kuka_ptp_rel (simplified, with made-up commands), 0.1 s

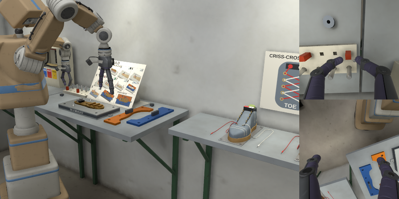R joints -19 145 28 120 -56 40 66, 327 -343 255, 0 0 -100, 0 100 0, 126, tips 0 -74 146, 0 74 147. L joints 105 59 -132 50 -71 25 16, 372 628 67, 0 1 -100, -41 91 0, 27, tips 0 22 146, 0 -22 146. Torso joints 527. Base. Camera -139 -1639 593, 45 85 -28, 88 -47 0

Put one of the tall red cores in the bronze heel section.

L: PTP_REL {A1 0.22, A2 0.29, A3 0.23, A4 0.72, A5 -0.12, A6 -0.47, A7 0.32}
L: GRIP(26.8)
